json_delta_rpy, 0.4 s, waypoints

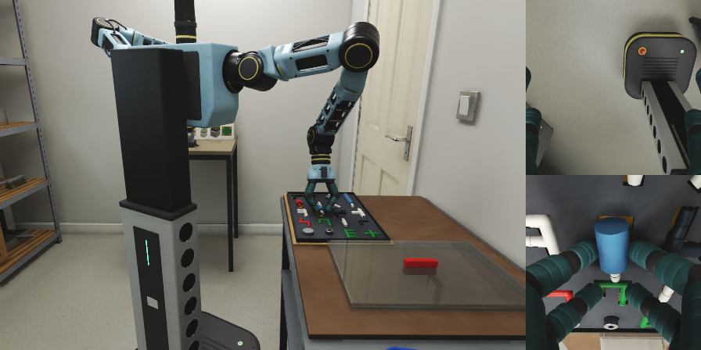R 158 -415 45, -29 -18 -94, 53 -85 0, 19, tips 19 -18 131, 19 18 131, -19 17 131, -19 -17 131. L 368 299 294, 0 0 -100, 0 -100 0, 112, tips 19 66 131, 19 -66 131, -19 -66 131, -19 66 131. Base. Camera -752 -724 430, 83 47 -29, 50 -87 1

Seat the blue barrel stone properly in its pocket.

{"right": {"position": {"x": 0.0, "y": -0.1, "z": 0.0}, "grip": 0.03, "thumb": {"thumb_x": 0.0, "thumb_y": 6.9, "thumb_z": -2.0}, "index": {"index_x": 0.0, "index_y": -9.6, "index_z": -3.4}, "middle": {"middle_x": 0.0, "middle_y": -8.7, "middle_z": -2.9}, "ring": {"ring_x": 0.0, "ring_y": 9.4, "ring_z": -2.8}}, "left": {"position": {"x": 0.0, "y": 0.1, "z": 0.0}}}
